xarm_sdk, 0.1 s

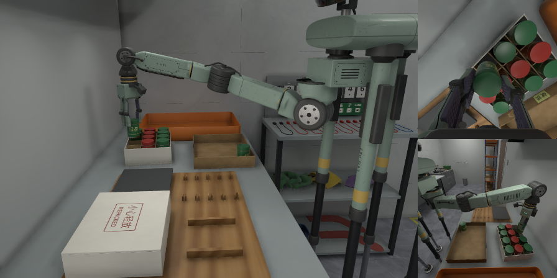R 877 -194 159, 0 0 -100, -65 -76 0, 47. Base. Camera 628 976 440, -4 -95 -30, -100 5 -1
arm.set_servo_cartesian([876.7, -194.2, 158.8, 180.0, -0.1, -40.6])
arm.set_gripper_position(333)
base.move(0.0, 0.0, 0.0)

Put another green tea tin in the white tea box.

arm.set_servo_cartesian([877.1, -195.1, 132.8, 180.0, -0.1, -40.1])
arm.set_gripper_position(299)
base.move(0.2, -0.2, 0.0)
